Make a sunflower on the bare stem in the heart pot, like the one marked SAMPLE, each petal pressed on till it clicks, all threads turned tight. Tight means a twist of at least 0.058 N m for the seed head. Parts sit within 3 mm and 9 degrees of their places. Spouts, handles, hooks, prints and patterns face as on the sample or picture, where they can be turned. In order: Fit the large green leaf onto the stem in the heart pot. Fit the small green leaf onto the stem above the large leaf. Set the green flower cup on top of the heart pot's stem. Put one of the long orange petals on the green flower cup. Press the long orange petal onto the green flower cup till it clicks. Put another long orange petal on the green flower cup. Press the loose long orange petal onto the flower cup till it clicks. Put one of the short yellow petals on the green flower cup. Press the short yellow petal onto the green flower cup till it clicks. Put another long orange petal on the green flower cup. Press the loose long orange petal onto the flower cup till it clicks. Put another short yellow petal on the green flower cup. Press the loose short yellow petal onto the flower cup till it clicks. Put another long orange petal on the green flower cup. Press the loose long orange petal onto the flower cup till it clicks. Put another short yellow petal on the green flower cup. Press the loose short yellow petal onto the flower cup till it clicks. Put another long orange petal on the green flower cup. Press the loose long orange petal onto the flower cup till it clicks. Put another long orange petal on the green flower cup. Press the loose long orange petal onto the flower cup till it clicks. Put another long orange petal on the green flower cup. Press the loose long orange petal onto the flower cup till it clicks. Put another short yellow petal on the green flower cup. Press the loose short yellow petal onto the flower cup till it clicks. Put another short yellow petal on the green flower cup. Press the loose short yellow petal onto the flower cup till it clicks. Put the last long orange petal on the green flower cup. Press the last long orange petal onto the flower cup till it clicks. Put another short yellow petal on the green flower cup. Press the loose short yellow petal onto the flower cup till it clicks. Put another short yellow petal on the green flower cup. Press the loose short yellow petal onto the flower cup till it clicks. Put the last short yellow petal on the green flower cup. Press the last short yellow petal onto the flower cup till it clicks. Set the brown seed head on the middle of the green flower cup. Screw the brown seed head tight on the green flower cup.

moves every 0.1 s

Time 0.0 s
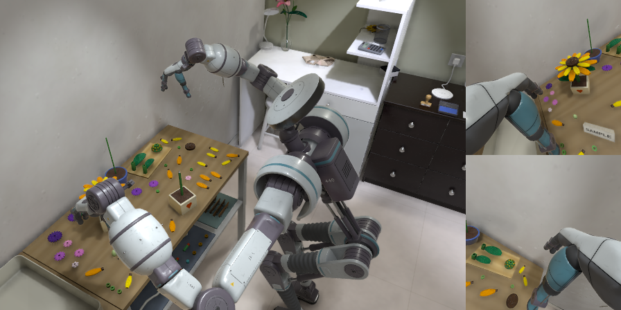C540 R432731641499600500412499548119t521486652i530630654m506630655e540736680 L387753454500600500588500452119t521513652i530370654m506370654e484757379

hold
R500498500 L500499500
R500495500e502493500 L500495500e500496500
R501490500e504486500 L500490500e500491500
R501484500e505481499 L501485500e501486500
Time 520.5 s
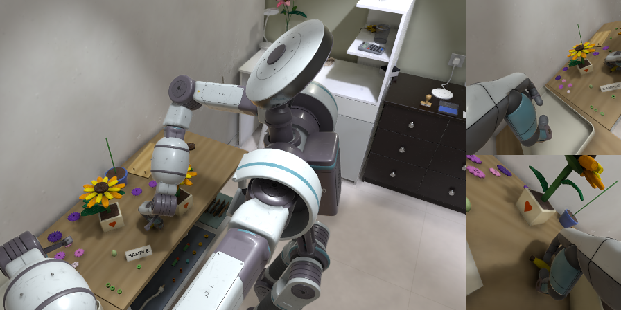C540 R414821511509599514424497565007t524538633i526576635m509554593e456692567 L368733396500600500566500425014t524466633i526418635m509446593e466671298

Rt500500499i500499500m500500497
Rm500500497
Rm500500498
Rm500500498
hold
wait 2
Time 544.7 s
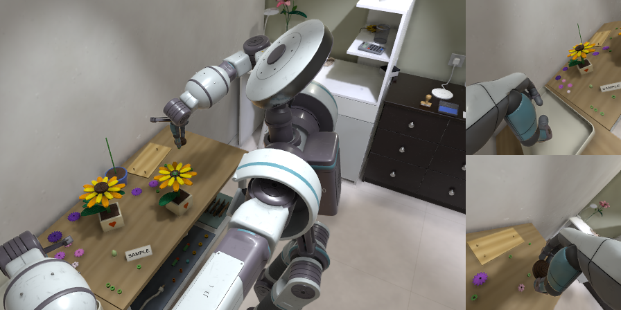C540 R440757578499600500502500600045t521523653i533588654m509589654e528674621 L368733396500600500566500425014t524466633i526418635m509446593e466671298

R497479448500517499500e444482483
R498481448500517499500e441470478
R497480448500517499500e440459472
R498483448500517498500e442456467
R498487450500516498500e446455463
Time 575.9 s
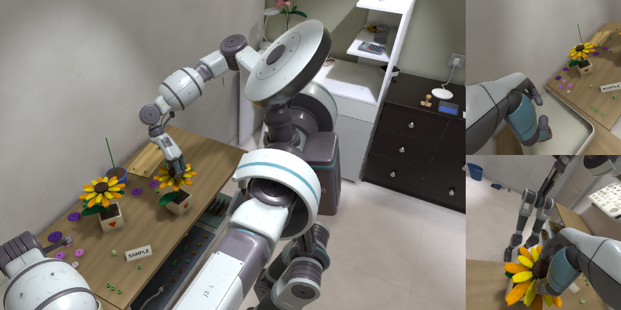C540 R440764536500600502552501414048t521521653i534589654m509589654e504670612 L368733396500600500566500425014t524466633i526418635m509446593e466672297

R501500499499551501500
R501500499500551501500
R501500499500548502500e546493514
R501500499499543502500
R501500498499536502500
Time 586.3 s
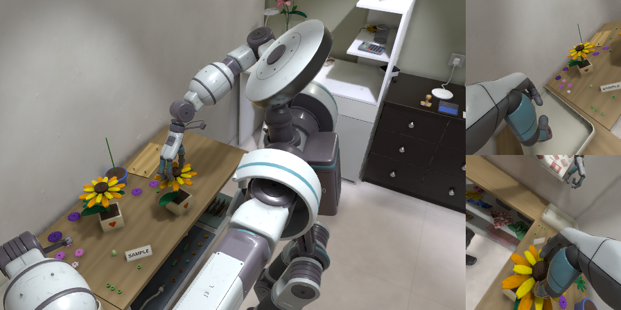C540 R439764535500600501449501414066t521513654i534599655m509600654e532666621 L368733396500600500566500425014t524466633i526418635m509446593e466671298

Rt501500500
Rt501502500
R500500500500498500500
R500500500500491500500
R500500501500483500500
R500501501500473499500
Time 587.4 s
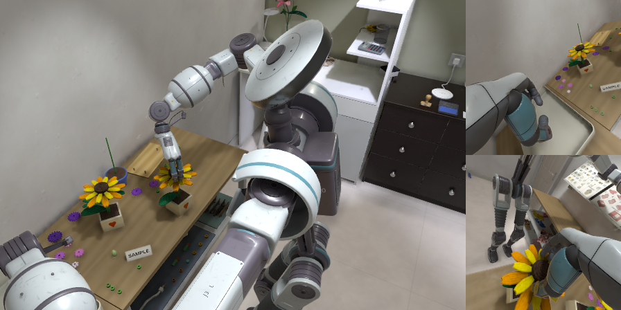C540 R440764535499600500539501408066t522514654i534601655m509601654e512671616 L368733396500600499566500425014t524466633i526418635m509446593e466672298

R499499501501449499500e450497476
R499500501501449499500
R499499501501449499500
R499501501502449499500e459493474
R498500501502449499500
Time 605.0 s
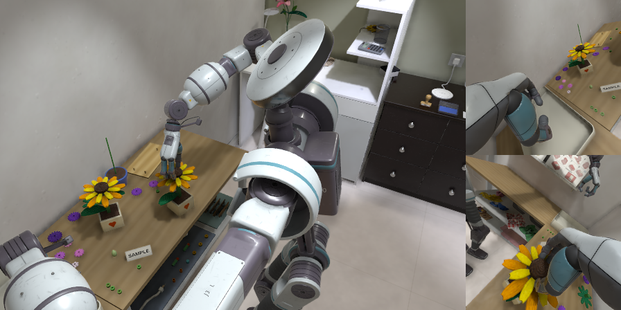C540 R439764536501600502462502408048t519523653i534592654m509591654e529667621 L368733396500600500566500425014t524466633i526418635m509446593e466671298

R501501497499521501500i499499500m500498500
R500501498499511501500t504507500
hold
hold
Rt505507499
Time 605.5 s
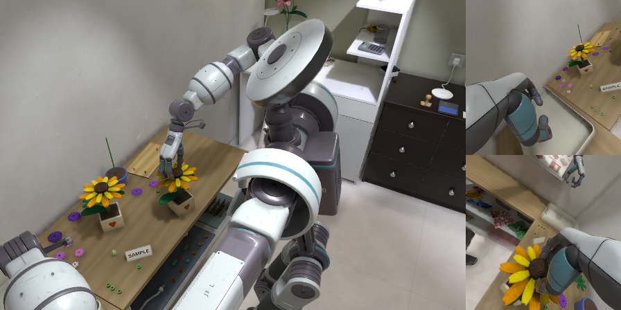C540 R439764535501600501449501414047t520523653i533592655m509589654e532666621 L368733396500600500566500425014t524466633i526418635m509446593e466671298

hold
hold
hold
Rt503505500
Rt501502500i500499500
Rt499500500i500501500
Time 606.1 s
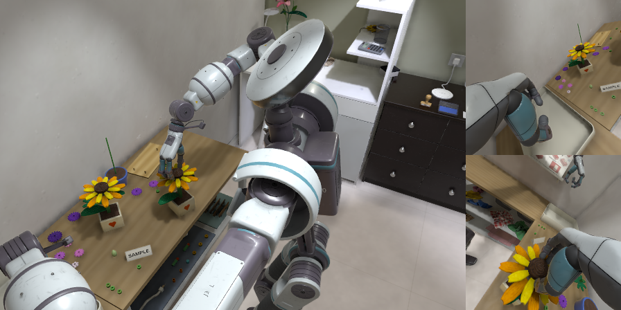C540 R439764535501600501449501414048t521522653i533592655m509589654e532666621 L368733396500600500566500425014t524466633i526418635m509446593e466671298

Rt499500500m500501500
Rt500500499i500502500m500502500
Rt501501500i500502500
Rt501500500i500503500m500503500
Rt501497500i500506500m500508500
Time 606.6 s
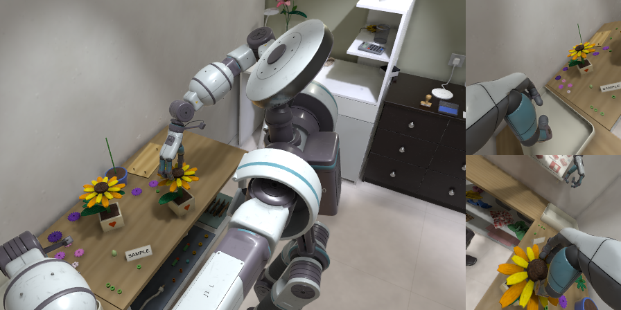C540 R439764535500600501449501414055t520518653i533595655m509591654e532666621 L368733396500600500566500425014t524466633i526418635m509446593e466671298

Rt502496500i500506500m500509500
Rt502496500
hold
Rt501500500
Rt500502500
R501500502
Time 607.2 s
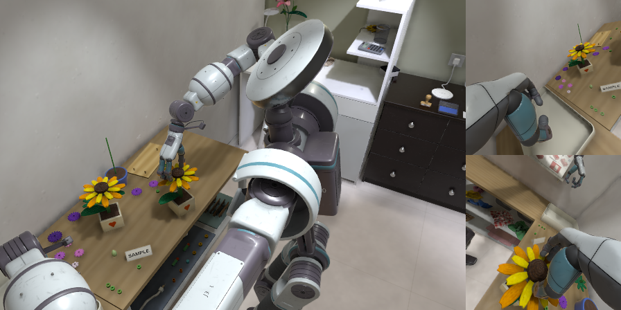C540 R439764535500600501449501414066t522514653i534601655m509600654e532666621 L368733396500600500566500425014t524466633i526418635m509446593e466671298

R501500503500499500500
R501500503500493500500
R500500501500485500500
R500500501500475500500
R500500500500467500500e475506494
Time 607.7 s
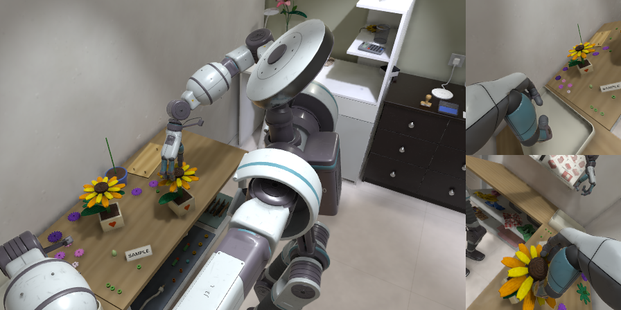C540 R440764536500600501468501405064t522515653i534601655m509600654e530668621 L368733396500600500566500425014t524466633i526418635m509446593e466671298

R499500500500459499500
R499500501500453499500
R499500501500451499500e452503484
R499500501500451499500
R500500501501451498500i500499500
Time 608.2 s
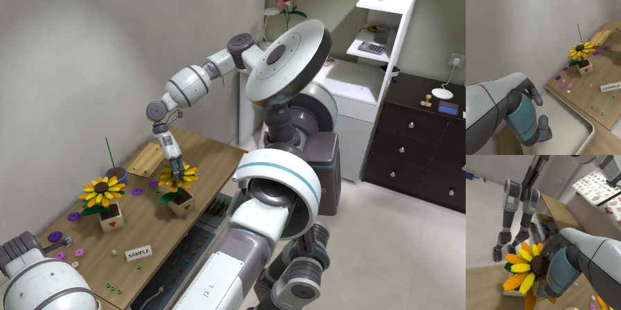C540 R439764536499600500548500412065t522515653i533603655m509600654e509671615 L368733396500600499566500425014t524466633i526418635m509446593e466672298

R500500501501451498500i500498500e453496477
R498500502501455499500i500497500m500501501
R498500502502460499500i500497500
R499501502502468499500i500496500
R499501501501477500500m500498500
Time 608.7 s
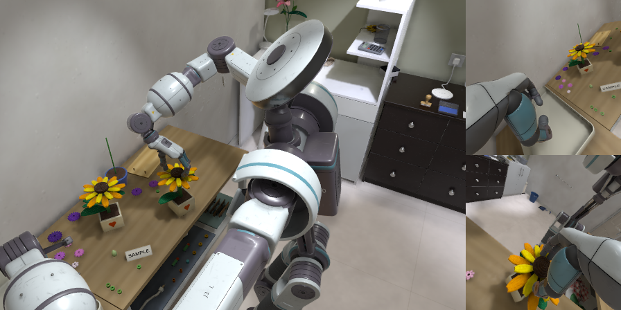C540 R439764536500600500596500470066t522515653i534601655m509603655e491670605 L368733396500600500566500425014t524466633i526418635m509446593e466671298

R499501501501487500500
R500500501
hold
Rm500498499
Rt500502500m500499499
Rt500505500i501500500
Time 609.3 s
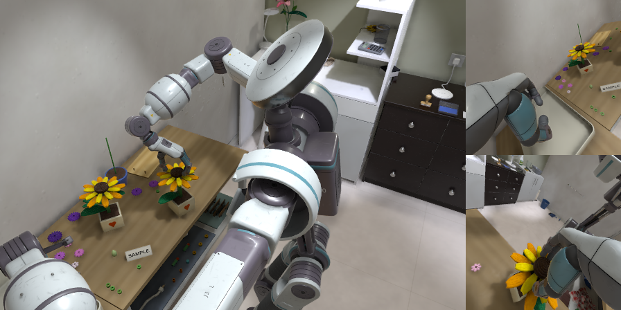C540 R439764537500600501598500482065t522516653i533600655m509601654e489669603 L368733396500600500566500425014t524466633i526418635m509446593e466671298

Ri500501500
Rt500504500m501500500
Rt500504500
hold
Rt500503500m500499500
Rt500503500m500499500
hold
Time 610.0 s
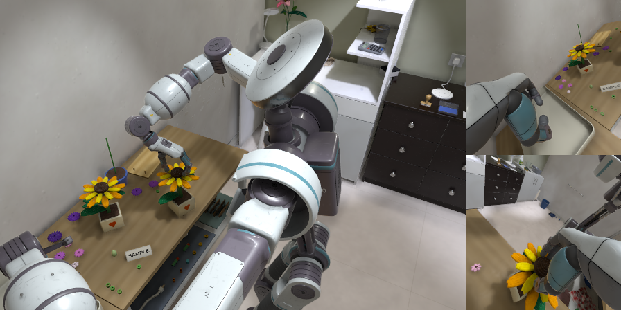C540 R439764537500600501598500481058t522524653i533602655m509603655e489669603 L368733396500600500566500425014t524466633i526418635m509446593e466671298

Rt499502500m500499500
Rt499502500
hold
Rt500502500m500499500
Rt500502500
Rt500502500
Rt500502500m500499500
Rt500502500
hold
Rt500502500
hold
Rt500502500
hold
Rt500502500
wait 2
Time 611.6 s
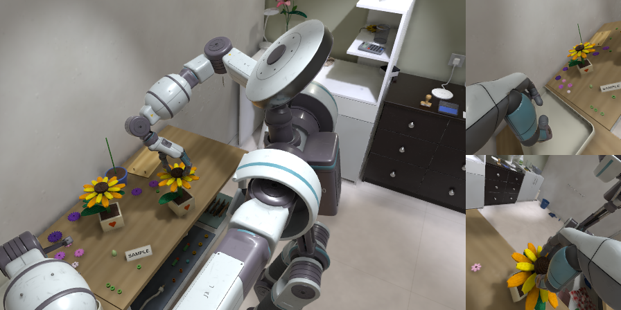C540 R439764537500600501598500481050t522532653i534602655m508604655e489669603 L368733396500600500566500425014t524466633i526418635m509446593e466671298

Rt500502500
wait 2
Rt499502500
Rt500499500
Rt500503499i500497500m500496499
hold
R500501501500501500500
R500500501500507500500
R500500500500515500500e509499506
R500500500500525500500
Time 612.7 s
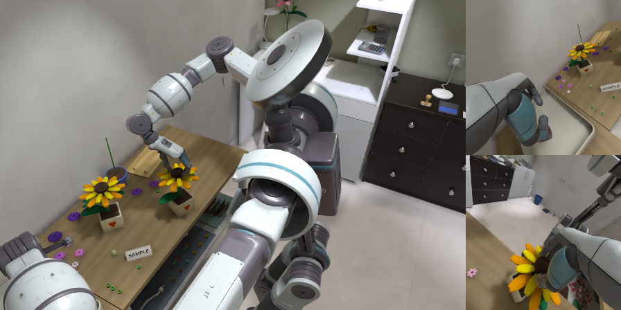C540 R439764537500600501595500467048t521534653i534601655m509604654e490669604 L368733396500600500566500425014t524466633i526418635m509446593e466672298

R500500500500534501500
R500501499500542501500
R500501499500547501500e540502521
R500500499500550501500t502502500
R499500500499550501500
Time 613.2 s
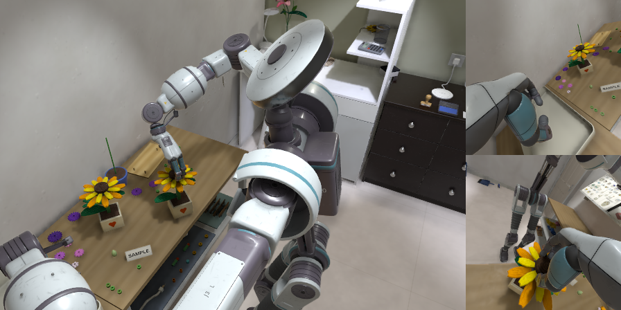C540 R440764536500600502542502409047t521534653i534600655m509604654e508670614 L368733396500600500566500425014t524466633i526418635m509446593e467671298

R499502500499550501500e549499519
R499502500500550501500t500501500m500496500
R498503501500546501500
R498504502500541502500
R497505503501533501500
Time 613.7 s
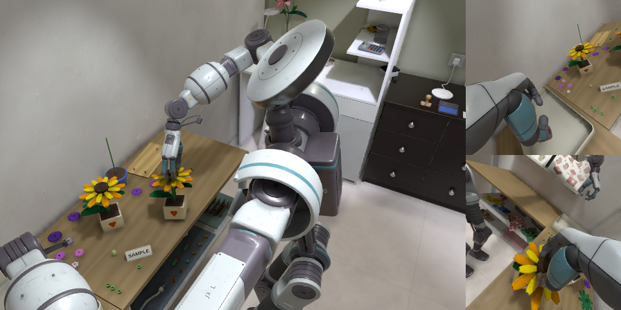C540 R440763535500600500464500407046t522535653i534598654m510606654e529668621 L369733396500600500566500425014t524466633i526418635m509446593e466671297

R497506503501524501500e512489502
R497507503502514501500e505492501
R498507504502506500500
hold
hold
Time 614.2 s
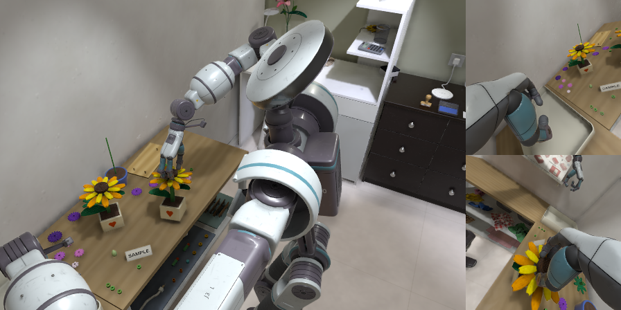C540 R440762535500600499450499413046t522535653i534597654m510606654e534666622 L368733396500600500566500425014t524466633i526418635m509446593e466672298

hold
hold
hold
hold
hold
hold
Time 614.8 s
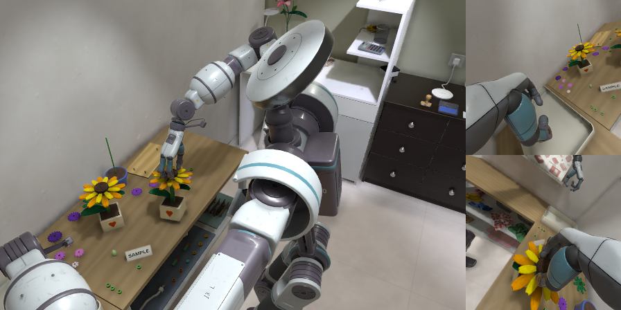C540 R440762535499600499450498413045t522535653i534597654m510605654e534666622 L368733396500600500566500425014t524466633i526418635m509446593e466672298

hold
hold
hold
hold
hold
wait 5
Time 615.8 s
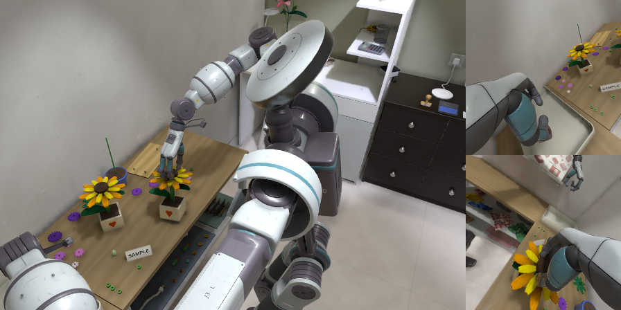C540 R440762535499600499450499413045t522535653i534598654m510605654e534666622 L368733396500600500566500425014t524466633i526418635m509446593e466672298

hold
Rt500495500
Rt500487500i499503500
Rt500481500
hold
Ri499504500m499494500
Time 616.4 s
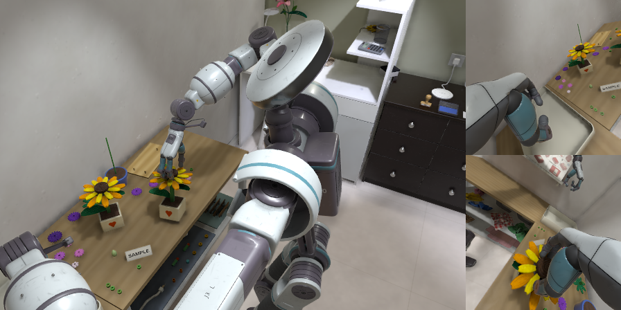C540 R440763535499600499450499413064t522517653i534598654m510605654e534666622 L368733396500600500566500425014t524466633i526418635m509446593e466672298

hold
Ri499504501m499493501
R498507503i499504501m498492500
R497507501i500504501m498491500
R497507499502500499500i500505501m498491500
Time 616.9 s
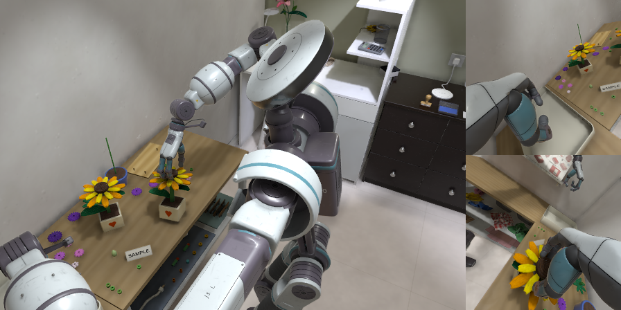C540 R439762534499600499450499413065t522516653i533599654m510604655e533666622 L368733396500600500566500425014t524466633i526418635m509446593e466672298

R497507500502495499500m498490500
R498507503502488499500i500506501
R499507504502479499500i500506500m498489499
R500507504502473499500
R501507503502470499500m500490499
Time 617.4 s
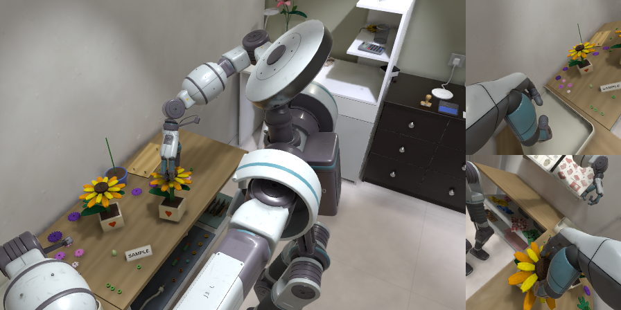C540 R438763534498600499482499402065t522516653i533602655m507599654e527669620 L368733396500600500566500425014t524466633i526418635m509446593e466672298

R502506502502469498500
R502506501502474498500i501502500e471500491
R502505502502481498500i502501500m501496499
R501504502502490499500i501498500m502499501
R501505501502496499500i500497500m502502501
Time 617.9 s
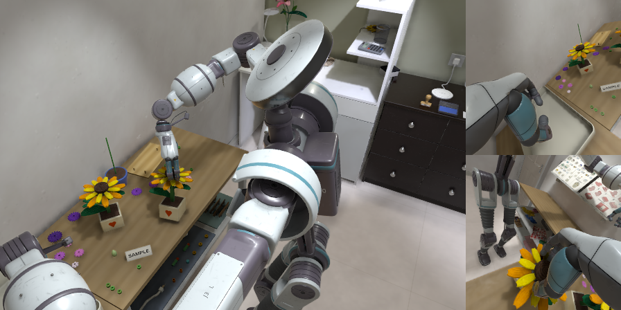C540 R438763534499600499515499401062t522516653i534603655m508593653e518670618 L368733396500600500566500425014t524466633i526418635m509446593e466671298

Rm502504502
R502504502i500498500m501505502
Rm501506503
Ri500499500m501506503
Rm502506503
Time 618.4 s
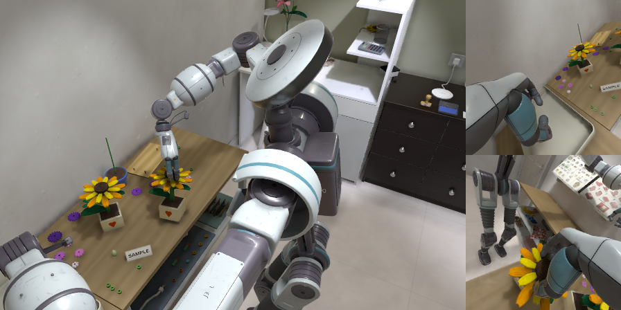C540 R438763535499600500515500401064t522516653i534601655m509600654e517670617 L368733396500600500566500425014t524466633i526418635m509446593e466671298

Rt500502501i500499500m501502502
Rt500505501i500495500m501500501
Rt500505500m500499500
Rt500505500i500495500
Rt500504500i500495500
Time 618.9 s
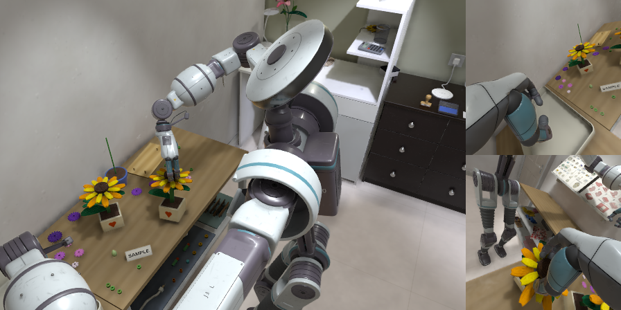C540 R438763534499600499516499401058t522521653i534595655m508604654e517670617 L368733396500600500566500425014t524466633i526418635m509446593e466671298

Ri500494500m501500501
Rt499503500i500494500
Rt499503500i500499500
Rt500504500i500501500
hold
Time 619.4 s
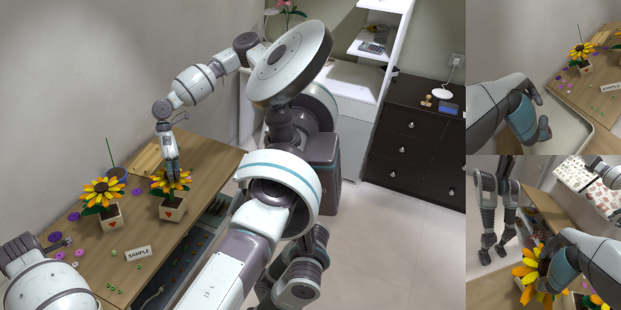C540 R439763534499600499516500401053t521526653i534593655m509605654e517670617 L368733396500600500566500425014t524466633i526418635m509446593e466671298

Rt500504500m500500501
hold
Rt500504499m501500500
Rm501500500
Rt500503500
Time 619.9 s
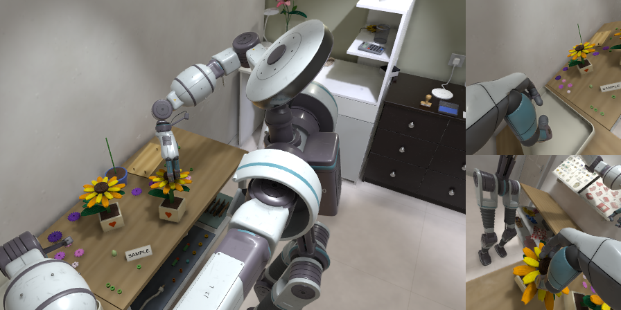C540 R439763535499600500516500401050t522531653i534594655m509609654e517670617 L368733396500600500566500425014t524466633i526418635m509446593e466671298

Rt500501500m500500501
hold
Rt500501500m500500501
hold
Rm501500500
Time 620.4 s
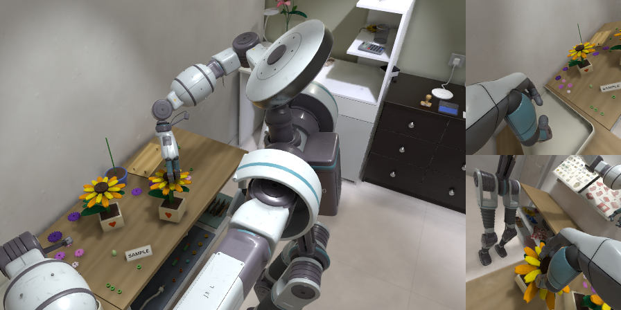C540 R439763535500600500516500401050t522532653i534594655m508612654e517670617 L368733396500600500566500425014t524466633i526418635m509446593e466671298

Rt500501500m501500500
hold
Rm500499500
Rt499501500m500499500
hold
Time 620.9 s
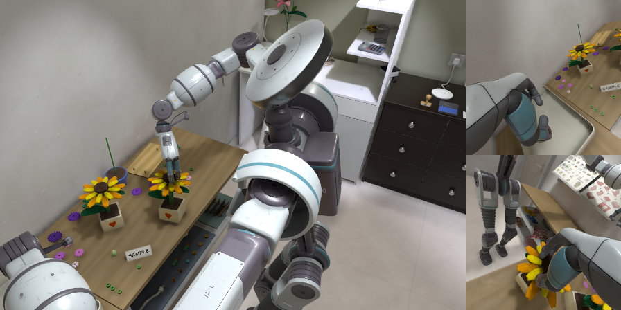C540 R439764535500600500516500401052t522534653i534594655m509617654e517670617 L368733396500600500566500425014t524466633i526418635m509446593e466671298

Rm500499501
hold
Rm500499501
Rt500501500m500499500
Rm500499500
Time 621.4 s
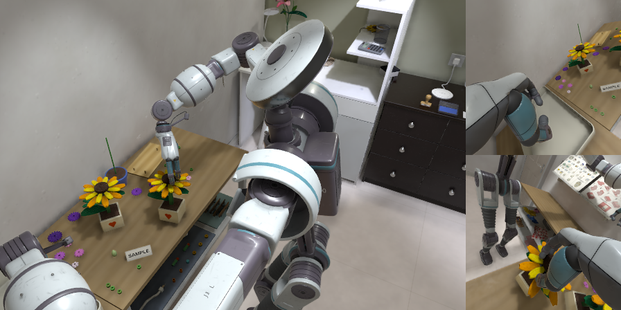C540 R439764535500600500516500401053t521534653i534594655m510622654e517670617 L368733396500600500566500425014t524466633i526418635m509446593e466671298

Rm499499500
Rm499499500
hold
Rm500498501
Rm500498501
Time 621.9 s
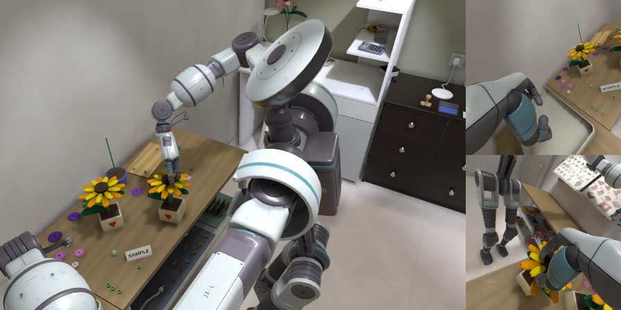C540 R439764535500600501516501401055t521535653i534594655m510626654e517670617 L368733396500600500566500425014t524466633i526418635m509446593e466671298

Rm500498501
Rt500498500i499497500m499496501
Rt501502499i499495499m499494500
hold
hold
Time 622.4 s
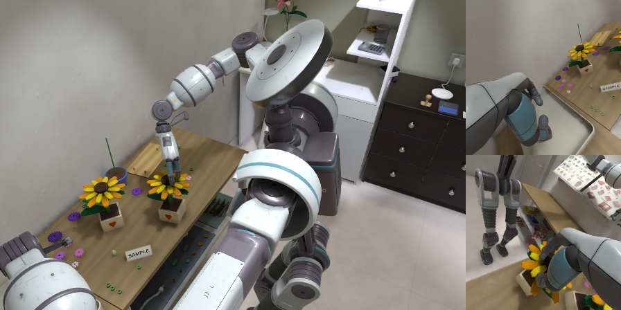C540 R439764535500600501516501401051t522536652i533589654m509626654e517670617 L368733396500600500566500425014t524466633i526418635m509446593e466671298

hold
hold
hold
hold
hold
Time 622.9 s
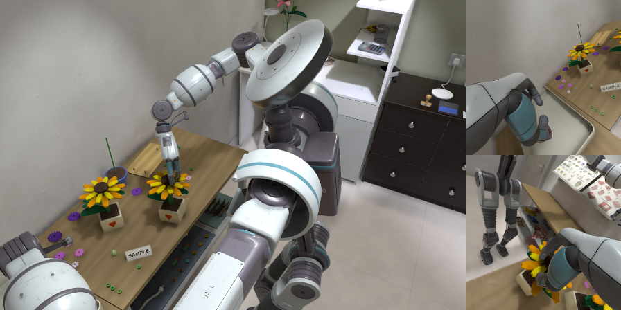C540 R439764535500600501516501401050t522537652i533589654m509626654e517670617 L368733396500600500566500425014t524466633i526418635m509446593e466671298

hold
hold
hold
hold
hold
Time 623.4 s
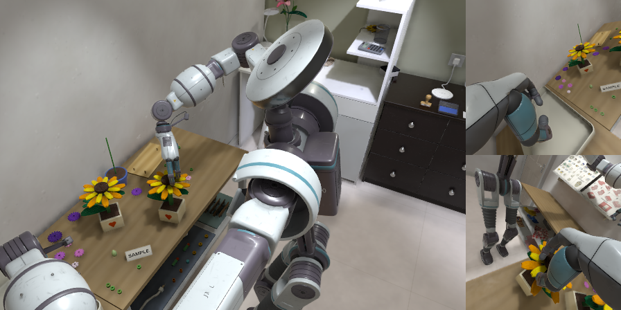C540 R439764535500600501516501401050t522537652i533589654m509626654e516670617 L368733396500600500566500425014t524466633i526418635m509446593e466671298

R499500501500501500500
R499500501500506500500
R500501501500513500500
R500501501500522500500
R500501501501528501500
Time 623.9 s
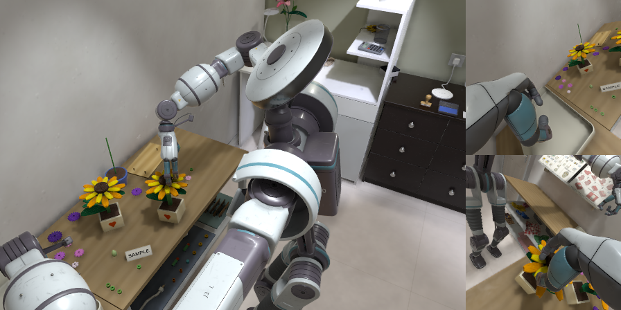C540 R439764534501600500494501400051t522537652i533589654m510627653e521669619 L368733396500600500566500425014t524466633i526418635m509446593e466671298

R500501501501531501500m499494501
R499502502500532501500
R498503502500527500500e517490504
R499504502501520500500
R499504503502512500500
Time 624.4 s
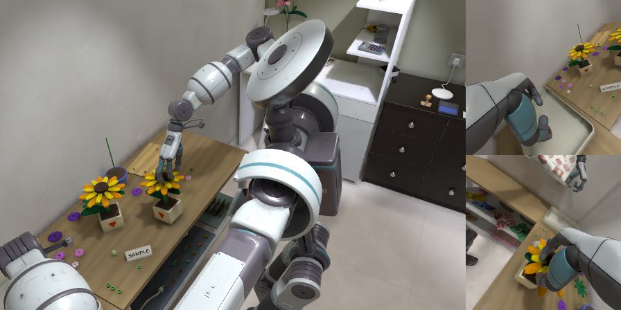C540 R439763534499600500451499413051t522537652i533588654m511628653e531665621 L368733396500600500566500425014t524466633i526418635m509446593e466671298

hold
hold
hold
hold
hold
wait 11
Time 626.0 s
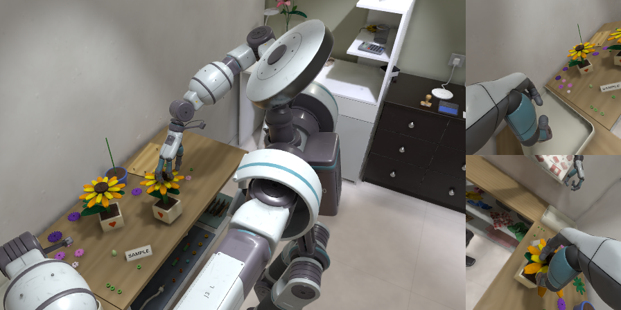C540 R439763534499600500450499413051t522537652i533588654m511628653e532665621 L368733396500600500566500425014t524466633i526418635m509446593e466671298

hold
hold
hold
hold
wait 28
R500503503t499492502i500508502m498494502
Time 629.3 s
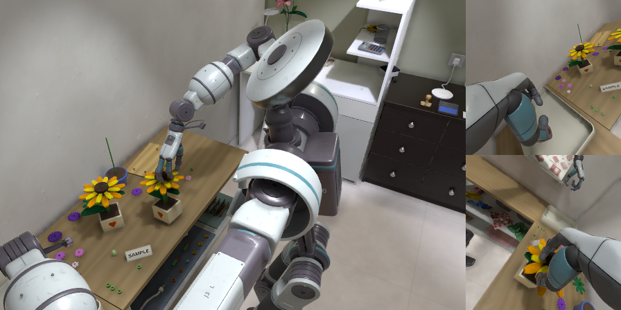C540 R439763534499600500450499413051t522536652i533588654m511628653e532665621 L368733396500600500566500425014t524466633i526418635m509446593e466671298

R500503502t499472504i501524503m498497502
R500502501t500462502i500532501m498498501
R500503499t500463499i500532499m498497501
R500502498t500476497i500520497m498495501
R501502497501501499500
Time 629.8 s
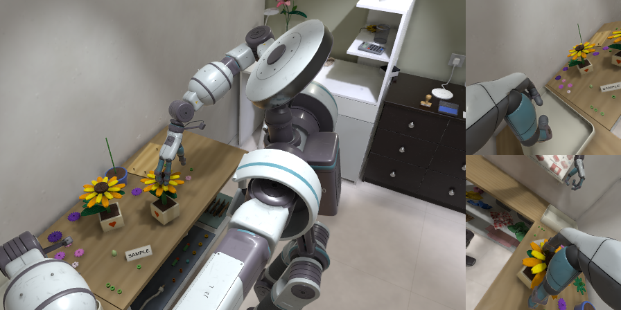C540 R439763533499600500450500414118t521491653i534626655m510632654e531665621 L368733396500600500566500425014t524466633i526418635m509446593e466671298

R502501497i500501500m498493502
R502501496m498492502
R501501495
R501501495m498493501
R501501496
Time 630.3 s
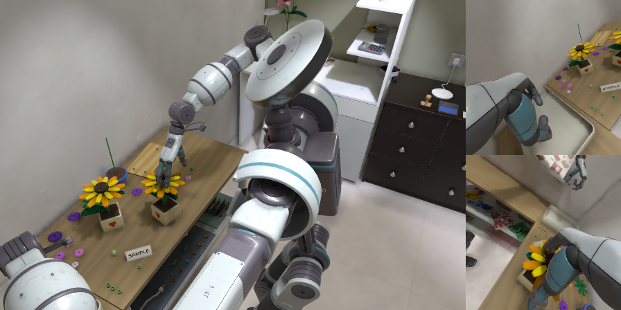C540 R440763530500600501450501414118t521489653i534627655m509627655e529664621 L368733396500600500566500425014t524466633i526418635m509446593e466671298

R501501496m498494500
R501500496
R501500497
R501500497m499497500
R501500496
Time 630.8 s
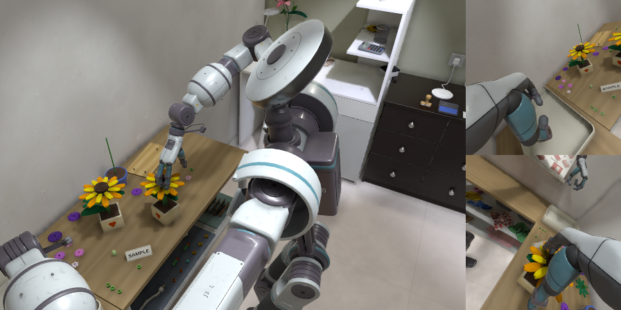C540 R440763528500600501449501414117t521489653i534627655m508626655e528664620 L368733396500600500566500425014t524466633i526418635m509446593e466671298

R501499496
R501499497m500498500
R501498497
R501497497m501501500
R501496498m501503500
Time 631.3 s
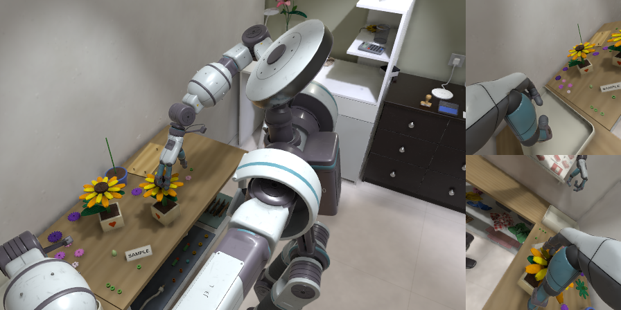C540 R440762526500600501449501414116t521489653i534627655m508624655e527663620 L368733396500600500566500425014t524466633i526418635m509446593e466671298

R501496499m501503500
R500496499
Re499496500
hold
hold
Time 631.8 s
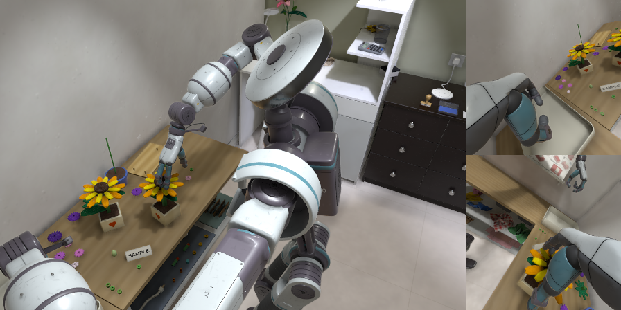C540 R440761526500600501449501414118t521489653i534627655m509627655e527662620 L368733396500600500566500425014t524466633i526418635m509446593e466672298

hold
R500496500
R501492500
R500485500
R500480500
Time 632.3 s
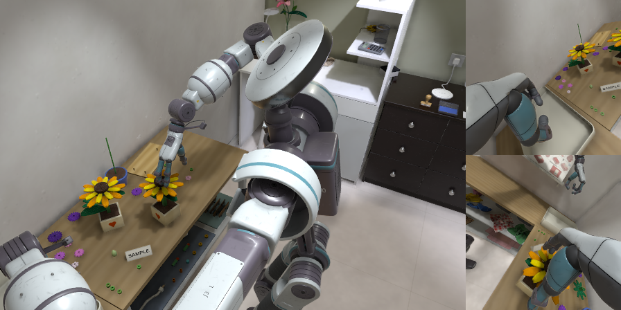C540 R440756526500600501449501414118t521489653i534627655m509627655e528661620 L368733396500600500566500425014t524466633i526418635m509446593e466672298

R500477501
R500477501
R500482500e504492500
R500490500e501493499
R500496500
